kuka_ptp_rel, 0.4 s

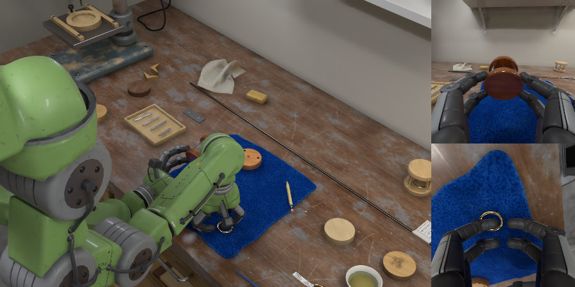R joints -14 -17 59 55 152 110 4, 484 -60 7, 7 16 -98, -91 42 1, 13, tips 18 -15 131, 18 15 130, -18 14 130, -18 -14 130. L joints -38 -18 10 84 60 53 7, 531 66 88, 99 10 3, 10 -100 0, 53, tips 19 35 146, 18 -34 146, -18 -34 146, -18 36 146. Torso joints 832. Camera -135 -772 1040, 50 58 -64, 75 -66 0

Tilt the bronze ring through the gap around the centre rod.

R: PTP_REL {A1 -0.08, A2 0.32, A3 -0.68, A4 -0.19, A5 0.37, A6 -0.75, A7 0.38}
R: GRIP(12.9)
L: PTP_REL {A1 0.08, A2 0.02, A3 -0.01, A4 -0.03, A5 0.00, A6 -0.10, A7 0.06}
L: GRIP(37.8)
